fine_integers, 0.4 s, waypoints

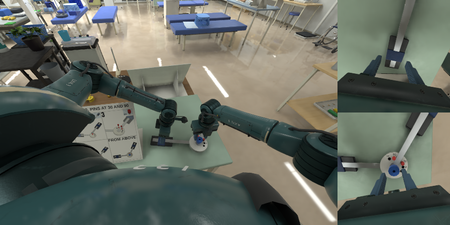R 463 77 82, 0 0 -100, 67 -74 0, 43. L 380 251 65, -7 14 -99, -89 -45 0, 66. Base. Head 31 49. Camera 96 41 647, 56 34 -75, 52 -85 0
46283,7744,8247,-29336,-11238,9,4263,38046,25064,6529,-25936,16038,2085,6572,0,0,0,5481,8498

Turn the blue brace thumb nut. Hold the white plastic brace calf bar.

46343,7641,5626,-29386,-11109,-19,4262,37686,25101,3024,-25933,16040,2098,7994,-10,5,-1,5466,8478
